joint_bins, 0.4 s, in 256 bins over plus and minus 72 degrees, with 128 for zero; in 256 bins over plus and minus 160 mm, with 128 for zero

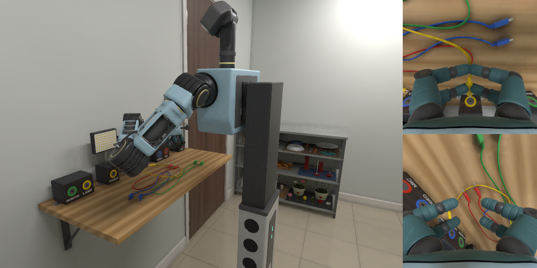R joints 105 33 -127 114 -90 59 103, 401 -118 102, 0 0 -100, -89 45 0, 33, tips 19 -24 109, 19 24 109, -19 24 109, -19 -24 109. L joints 24 42 -41 119 -132 104 142, 388 186 83, 1 0 -100, -1 100 0, 0, tips 19 5 109, 19 -6 109, -19 -9 107, -19 8 107. Torso joints 846. Base. Camera -338 888 472, 48 -85 -22, -87 -50 0

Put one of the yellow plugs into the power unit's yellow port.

128 128 128 128 128 128 128 74 128 128 128 128 128 128 128 128 128 128 128 128 128 128 128 128 128 128 128 0 128 128 128 128 128 128 128 128 128 128 128 128 128 128 204 128
